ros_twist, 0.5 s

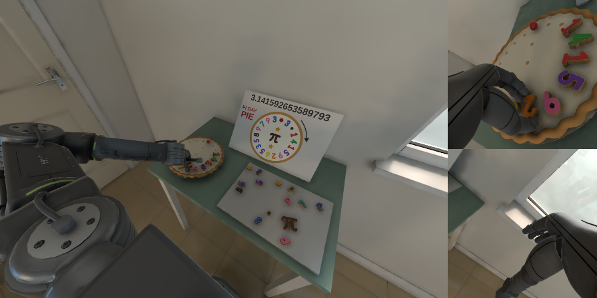R 522 -318 328, 0 0 -100, 100 0 0, 81, tips 13 -10 103, 18 89 104, 3 90 105, -11 90 102, -24 88 86. L 394 427 56, 0 0 -100, -75 -66 0, 32, tips 13 -17 105, 20 -63 106, 6 -61 105, -8 -35 51, -18 -34 46. Base. Camera 120 47 583, 59 41 -69, 57 -82 0

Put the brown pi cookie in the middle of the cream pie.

right_twist: {linear: {x: 0.000, y: 0.000, z: 0.000}, angular: {x: 0.00, y: 0.00, z: 0.00}}
right_gripper: {position: 0.081}
right_thumb: {thumb_x: 0.000, thumb_y: 0.000, thumb_z: 0.000}
right_index: {index_x: 0.000, index_y: 0.000, index_z: 0.000}
right_middle: {middle_x: 0.000, middle_y: 0.000, middle_z: 0.000}
right_ring: {ring_x: 0.000, ring_y: 0.000, ring_z: 0.000}
right_little: {little_x: 0.000, little_y: 0.000, little_z: 0.000}
left_twist: {linear: {x: 0.001, y: -0.017, z: 0.048}, angular: {x: 0.00, y: 0.00, z: -0.01}}
left_gripper: {position: 0.038}
left_thumb: {thumb_x: 0.000, thumb_y: 0.004, thumb_z: 0.000}
left_index: {index_x: 0.000, index_y: 0.000, index_z: 0.000}
left_middle: {middle_x: 0.000, middle_y: -0.005, middle_z: 0.000}
left_ring: {ring_x: 0.000, ring_y: -0.001, ring_z: 0.006}
left_little: {little_x: 0.000, little_y: 0.002, little_z: 0.005}
cmd_vel: {linear: {x: 0.000, y: 0.000}, angular: {z: 0.000}}
